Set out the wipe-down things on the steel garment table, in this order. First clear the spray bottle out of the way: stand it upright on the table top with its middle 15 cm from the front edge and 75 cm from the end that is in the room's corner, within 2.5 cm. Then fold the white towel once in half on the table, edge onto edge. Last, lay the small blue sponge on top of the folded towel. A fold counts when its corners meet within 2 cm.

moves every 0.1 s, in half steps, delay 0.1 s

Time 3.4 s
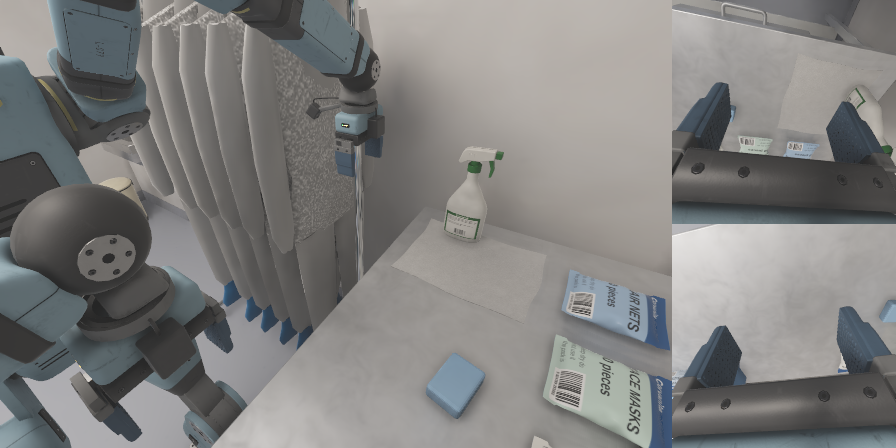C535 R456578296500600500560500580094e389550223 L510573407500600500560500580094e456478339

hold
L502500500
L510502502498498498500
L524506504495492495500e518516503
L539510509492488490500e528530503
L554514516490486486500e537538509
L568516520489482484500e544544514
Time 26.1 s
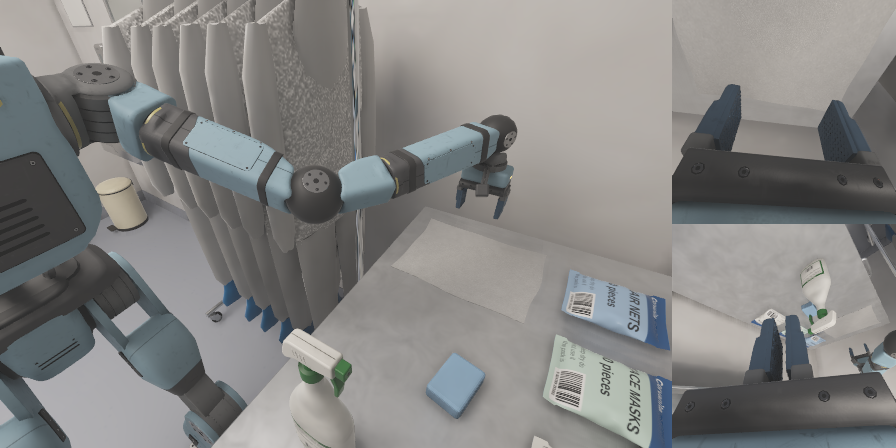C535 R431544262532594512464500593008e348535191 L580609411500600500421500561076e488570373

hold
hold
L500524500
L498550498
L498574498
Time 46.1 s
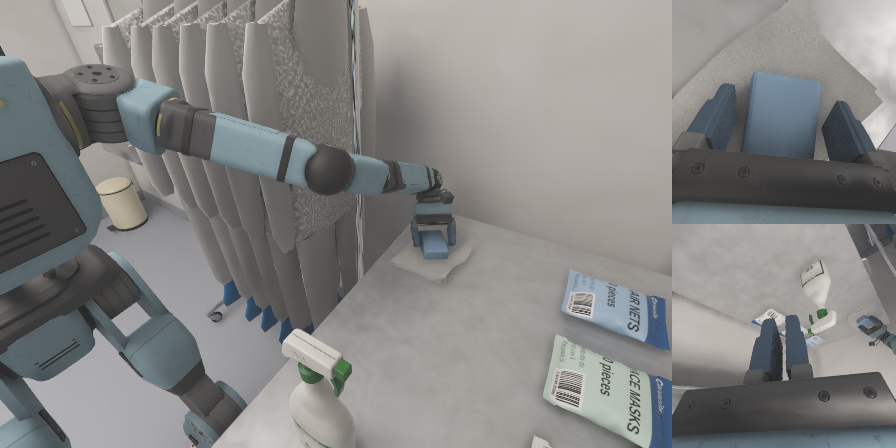C535 R431544262532594512464500593008e348535191 L560639420498567426400500503094e494566393

L500412500502502500500e512442468
L501406496510506500500e506446454
L501406492518510499500e505436448
L502410488521512498500e508412457
L500416488520512500500e503412462
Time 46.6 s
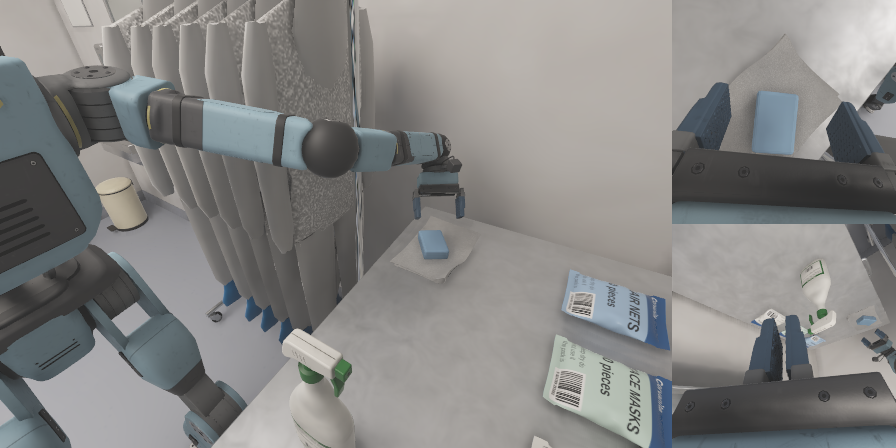C535 R431544262532594512464500593008e348535191 L560614419495575434400501509094e496548381

L499434492516510501500e501434474
L501456496510508500500e498448486
L501478496e499468494
L500494498502502500500
hold
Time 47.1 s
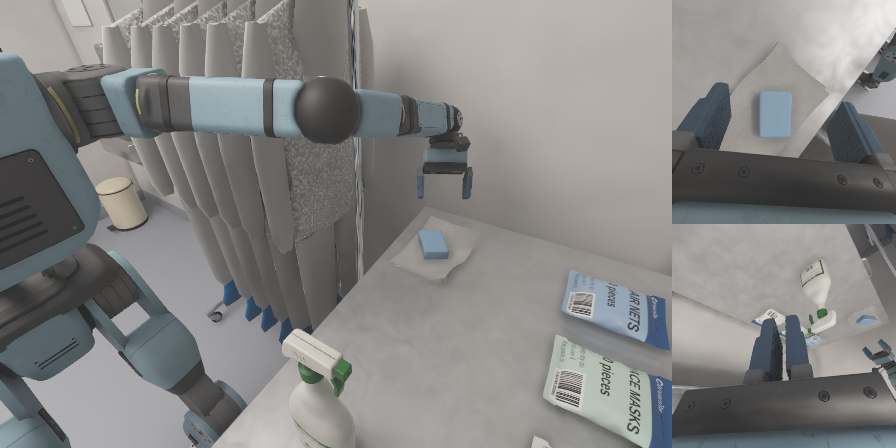C535 R431544262532594512464500593008e347534191 L560603417491581442401500515094e496536377

hold
hold
hold
hold
hold
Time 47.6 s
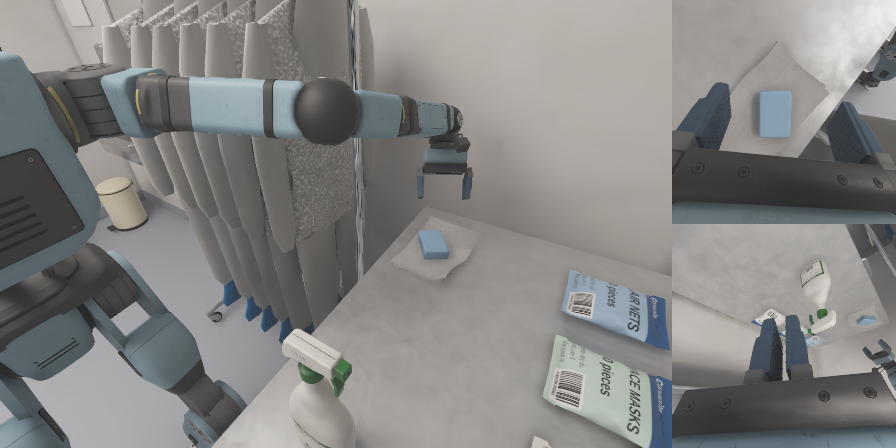C535 R431544262532594512464500593008e347534191 L560603417491581442401500515094e496536377

hold
hold
hold
hold
hold
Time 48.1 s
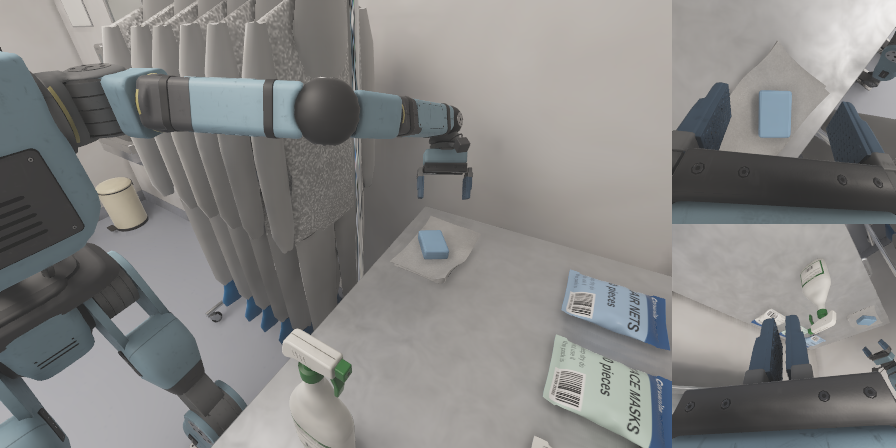C535 R431544262532594512464500593008e347534191 L560603417491581442401500515094e496536377

hold
hold
hold
hold
hold
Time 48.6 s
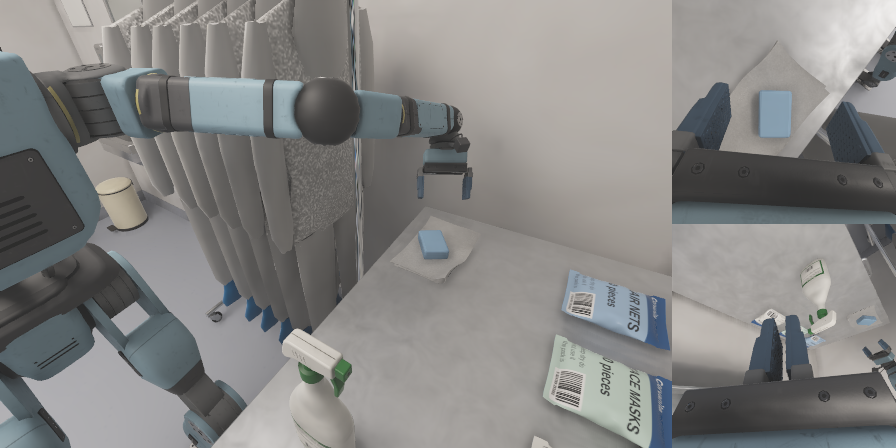C535 R431544262532594512464500593008e347534191 L560603417491581442401500515094e496536377

hold
hold
hold
hold
hold
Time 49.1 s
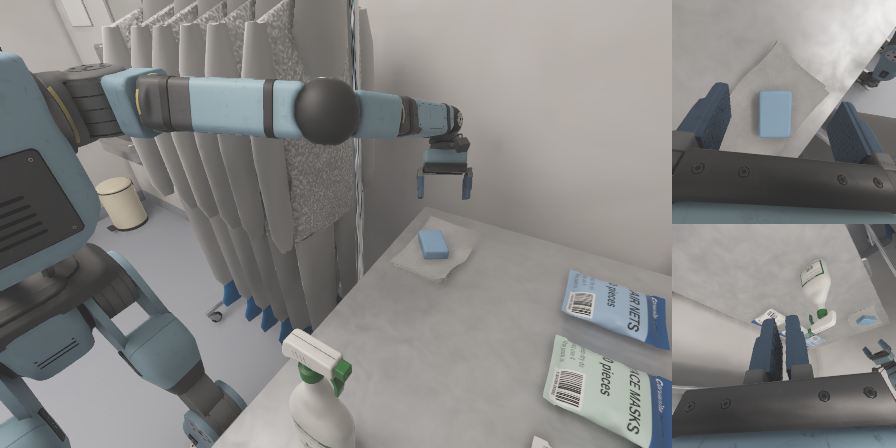C535 R431544262532594512464500593008e347534191 L560603417491581442401500515094e496536377

done
